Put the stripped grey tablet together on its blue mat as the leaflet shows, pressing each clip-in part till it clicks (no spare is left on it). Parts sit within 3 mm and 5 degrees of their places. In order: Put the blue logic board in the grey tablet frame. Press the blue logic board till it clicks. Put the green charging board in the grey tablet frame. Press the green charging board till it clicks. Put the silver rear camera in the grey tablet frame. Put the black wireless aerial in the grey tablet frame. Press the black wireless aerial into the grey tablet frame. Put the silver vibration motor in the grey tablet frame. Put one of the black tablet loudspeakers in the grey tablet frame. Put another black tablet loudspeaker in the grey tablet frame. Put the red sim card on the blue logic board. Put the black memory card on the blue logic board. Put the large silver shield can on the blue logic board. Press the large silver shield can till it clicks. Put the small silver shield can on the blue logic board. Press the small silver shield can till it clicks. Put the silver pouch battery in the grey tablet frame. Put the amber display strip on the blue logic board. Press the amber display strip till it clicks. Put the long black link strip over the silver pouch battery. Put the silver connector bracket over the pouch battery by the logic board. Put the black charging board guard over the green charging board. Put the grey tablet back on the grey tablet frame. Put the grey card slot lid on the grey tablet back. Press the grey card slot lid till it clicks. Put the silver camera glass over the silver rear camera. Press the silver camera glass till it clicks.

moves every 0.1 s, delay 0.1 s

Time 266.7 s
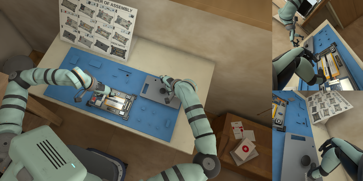C569 R545728338499600500459500591026t513513591i513566592m505536562e566678245 L469723325501600501400501500014t514479590i514442592m506464562e376701332

R500514499500500500500 L450490510499487501500
R499508499 L449490511500486501500
L449490510500486501500
L452491510499487500500e456485472
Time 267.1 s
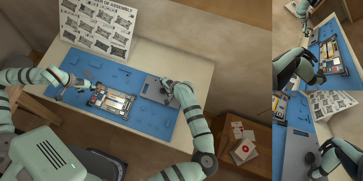C569 R545735338500600500458500591026t513513591i513566592m505536562e566682246 L448719330500600501402501479014t514479590i514442592m506464562e353694326

L457491509499488500500e463486472
L468493506500491501500
L479496504500494501500
L490498502
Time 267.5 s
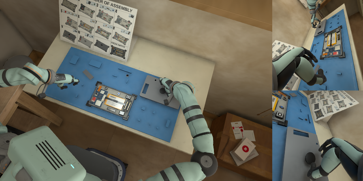C569 R545735338500600500459500591026t513513591i513566592m505536562e566682246 L429716334501600501408501462014t514479590i514442592m506464562e335686312

R500499499 L497498500
L499498499
hold
R499499498
